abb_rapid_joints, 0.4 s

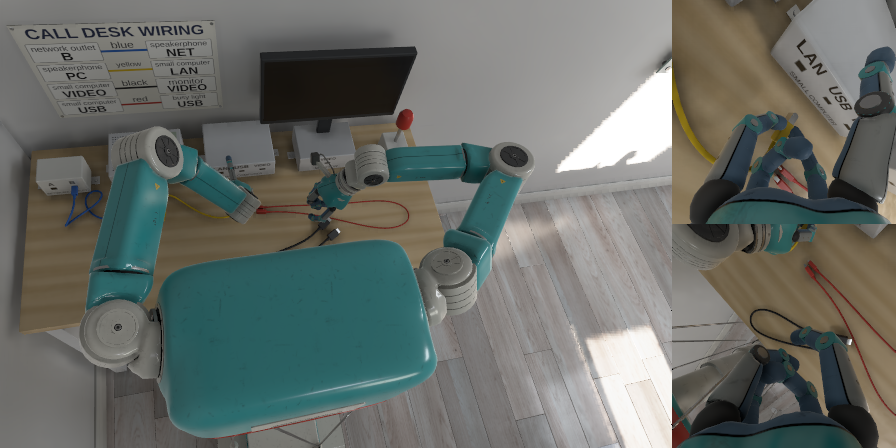R joints 67 62 -70 133 -98 56 -1, 337 -109 200, 5 50 -87, -7 -86 -50, 0, tips 0 12 106, 19 0 124, 0 -15 80, -19 0 124. L joints 99 11 -129 94 45 -53 -42, 495 64 41, 62 4 -78, 78 5 62, 63, tips 0 93 111, 5 0 120, 0 17 79, -15 0 123. Torso joints 484. Base. Camera -165 91 1196, 40 -22 -89, -21 -97 15
T_ROB_R: MoveAbsJ [67.0,62.4,-69.7,132.8,-98.4,56.2,-1.1], vmax, fine, tool0;
T_ROB_R: g_MoveTo 0.0;
T_ROB_R: Set_thumb [0.0,11.9,106.2];
T_ROB_R: Set_index [18.9,0.0,123.6];
T_ROB_R: Set_middle [0.0,-15.3,79.6];
T_ROB_R: Set_ring [-18.9,0.0,123.6];
T_ROB_L: MoveAbsJ [98.6,11.2,-129.1,93.7,44.8,-53.4,-41.9], vmax, fine, tool0;
T_ROB_L: g_MoveTo 62.5;
T_ROB_L: Set_thumb [0.0,93.0,110.9];
T_ROB_L: Set_index [5.1,0.0,120.2];
T_ROB_L: Set_middle [0.0,17.1,79.0];
T_ROB_L: Set_ring [-14.7,0.0,122.9];
Set_torso [483.6];
Set_base [0.0,0.0,0.0];

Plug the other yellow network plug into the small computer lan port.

T_ROB_R: MoveAbsJ [66.5,62.3,-70.0,132.8,-99.1,55.9,-1.1], vmax, fine, tool0;
T_ROB_R: Set_thumb [0.0,16.1,101.8];
T_ROB_R: Set_index [18.6,0.0,123.5];
T_ROB_R: Set_middle [0.0,-17.3,79.2];
T_ROB_R: Set_ring [-18.6,0.0,123.5];
T_ROB_L: MoveAbsJ [98.7,9.9,-129.9,102.3,34.7,-65.2,-42.5], vmax, fine, tool0;
T_ROB_L: g_MoveTo 62.1;
T_ROB_L: Set_thumb [0.0,92.2,111.1];
T_ROB_L: Set_index [-11.3,0.0,109.3];
T_ROB_L: Set_middle [0.0,16.8,78.7];
T_ROB_L: Set_ring [5.8,0.0,111.0];
Set_torso [487.2];
Set_base [0.2,0.0,0.0];
